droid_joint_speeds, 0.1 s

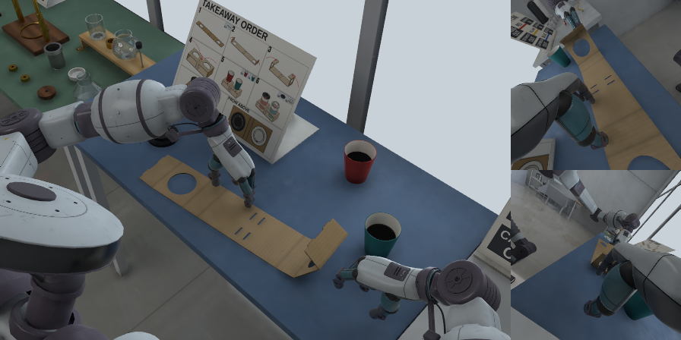R joints 88 76 -52 110 133 -69 -69, 599 -298 54, -1 31 -95, -2 95 31, 47, tips 21 11 153, 22 102 155, 9 54 92. L joints 102 46 -60 109 93 -79 -32, 679 102 28, 1 9 -100, -2 100 9, 53, tips 22 -7 153, 21 -108 155, 8 -55 93. Torso joints 269. Base. Camera 9 -501 1067, 54 42 -73, 62 -79 0

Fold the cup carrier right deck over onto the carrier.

[0.00, -0.05, -0.01, 0.01, -0.05, 0.02, 0.04, 0.60, 0.000, 0.021, 0.007, 0.000, 0.000, 0.000, 0.000, 0.001, 0.010, -0.03, 0.01, -0.01, 0.00, -0.01, 0.02, -0.02, 0.55, 0.000, 0.000, 0.000, 0.000, 0.000, 0.000, 0.000, 0.000, 0.000, 0.000, 0.000, 0.000, 0.00]
